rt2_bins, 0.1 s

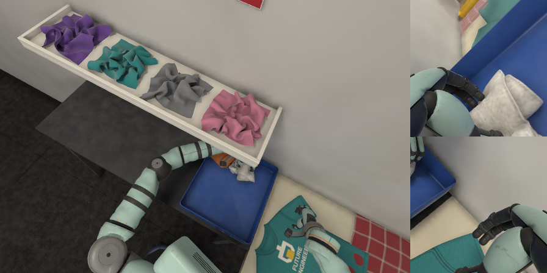R 531 -283 958, 0 0 -100, 100 -1 0, 43, tips 12 11 105, 17 67 105, 3 67 105. L 672 -51 842, 2 -13 -99, -17 98 -14, 43, tips 13 -12 105, 18 -68 105, 3 -68 105. Base. Camera 246 61 1776, 45 12 -89, 46 -88 12

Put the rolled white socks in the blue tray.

0 128 128 128 128 128 128 119 128 128 128 128 128 128 128 128 128 128 128 125 126 128 128 135 128 125 128 128 130 128 128 130 128 128 128 128
